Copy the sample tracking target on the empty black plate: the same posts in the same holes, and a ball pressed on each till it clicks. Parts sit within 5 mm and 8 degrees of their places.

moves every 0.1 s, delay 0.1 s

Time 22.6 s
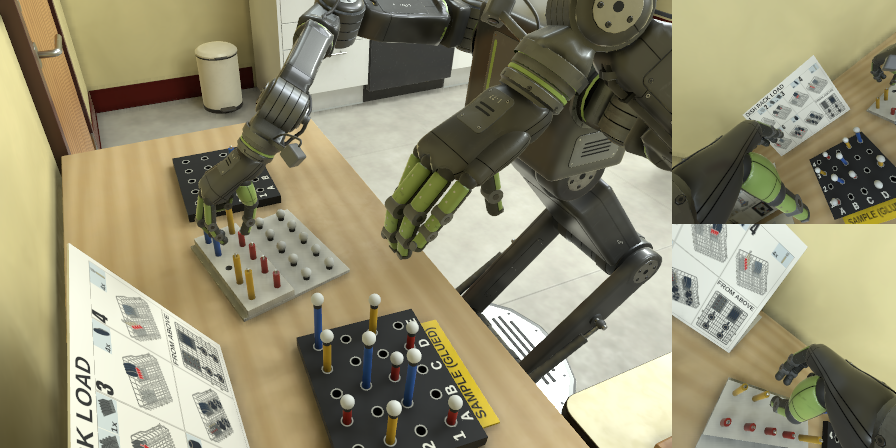C537 R456633426500600500407500463022t515528625i524565626m507566625r490540566l479539560e499574509 L526578362500600500593500537096t515512623i521394624m504394625r487393622l472396602e608576359

hold
hold
R501509501
R501520502
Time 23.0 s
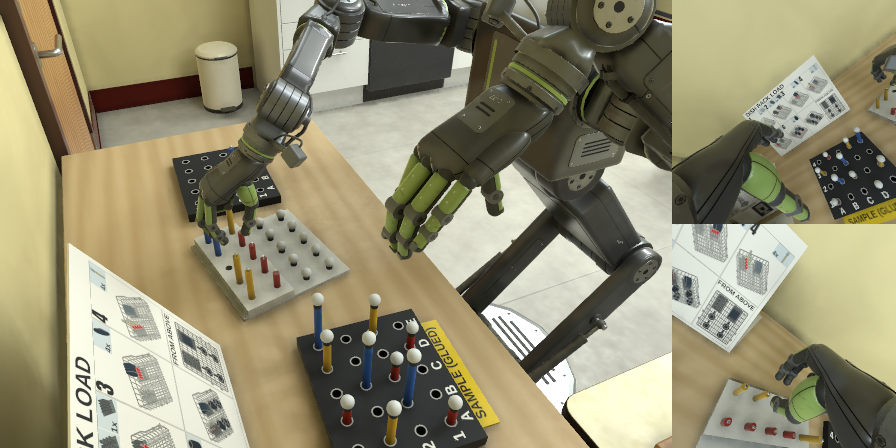C537 R456633425500600500407500463022t515528625i524565626m507566625r490540566l479539560e499574509 L526578361500600500593500537096t515512623i521394624m504394625r487393622l472396602e608576359

R501526502
R501525502
R501518501
R501510501
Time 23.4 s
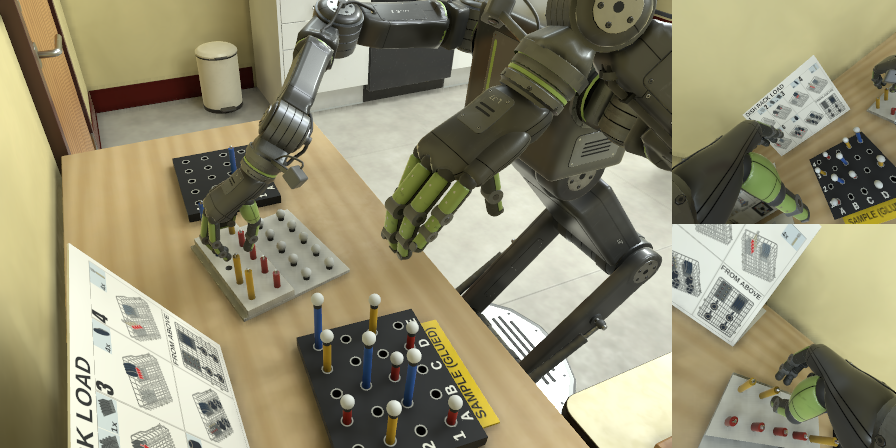C537 R456644426500600500407500462022t515528625i524565626m507566625r490540566l479539560e499580508 L526578361500600500593500537096t515512623i521394624m504394625r487393622l472396602e608576359

R501504501
R501501502
hold
hold
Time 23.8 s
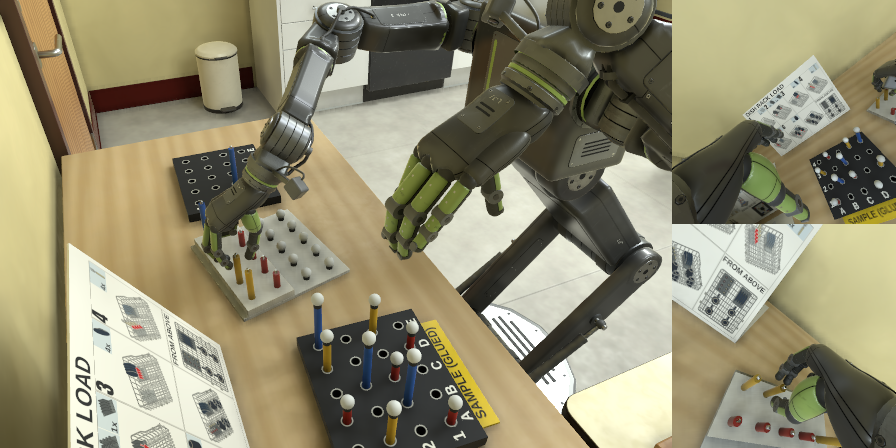C537 R456646425500600500407500463022t515528625i524565626m507566625r490540566l479539560e499581508 L526578361500600500593500537096t515512623i521394624m504394625r487393622l472396602e608576359

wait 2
R500500501t500506500i500494500m500495500
R500501502
Rt500506500i500493500m500495500
Rt500505500i500493500m500495500
R501499501t500505500i500493500m500495500
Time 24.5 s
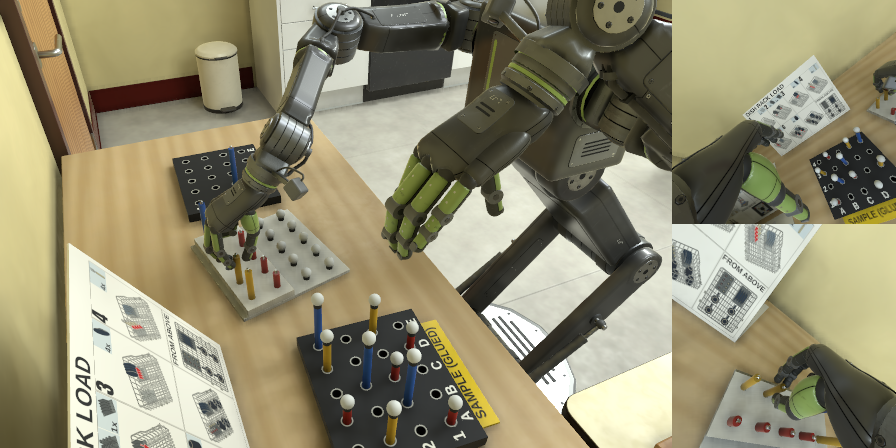C537 R456647426500600500407500463012t515533625i524559626m507561625r490540566l479539560e499581508 L526578361500600500593500537096t515512623i521394624m504394625r487393622l472396602e608576359

Rt500505500i499493499m500495500
Rt500502499i499497499m500499499
R501497501t501506498i499497499m500498499r500500499l500500499
R501490501i499498499r500500497l500500497
